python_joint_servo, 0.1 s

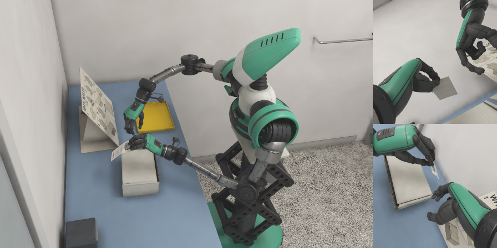R joints 76 54 -71 101 77 -59 6, 544 -157 1011, 1 0 -100, 78 63 1, 40, tips 15 19 124, 23 73 125, 6 74 125, -10 40 66, -21 39 60. L joints 16 10 -36 101 92 20 -83, 576 -23 1040, 90 -29 -31, -30 10 -95, 0, tips 16 -44 124, 22 -53 125, 9 -54 125, -11 -44 119, -27 -50 109. Torso joints 302. Base. Camera 659 1248 2150, -20 -76 -62, -97 23 3
right.servo_j([1.325, 0.947, -1.232, 1.760, 1.337, -1.031, 0.108])
right.gripper.move(0.040)
right.move_thumb(0.015, 0.019, 0.124)
right.move_index(0.023, 0.073, 0.125)
right.move_middle(0.006, 0.074, 0.125)
right.move_ring(-0.010, 0.040, 0.066)
right.move_little(-0.021, 0.039, 0.060)
left.servo_j([0.279, 0.167, -0.623, 1.767, 1.609, 0.345, -1.451])
left.gripper.move(0.000)
left.move_thumb(0.016, -0.044, 0.124)
left.move_index(0.022, -0.053, 0.125)
left.move_middle(0.009, -0.054, 0.125)
left.move_ring(-0.011, -0.044, 0.119)
left.move_little(-0.027, -0.050, 0.109)
torso.move(0.302)
base.move(0.000, 0.000, 0.000)

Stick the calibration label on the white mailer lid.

right.servo_j([1.332, 0.744, -1.233, 1.518, 1.467, -1.039, -0.226])
right.move_index(0.023, 0.074, 0.126)
right.move_middle(0.006, 0.075, 0.125)
left.servo_j([0.191, 0.237, -0.672, 1.848, 1.554, 0.407, -1.396])
left.move_thumb(0.019, -0.079, 0.104)
left.move_index(0.019, -0.029, 0.113)
left.move_middle(0.005, -0.040, 0.117)
left.move_ring(-0.012, -0.045, 0.119)
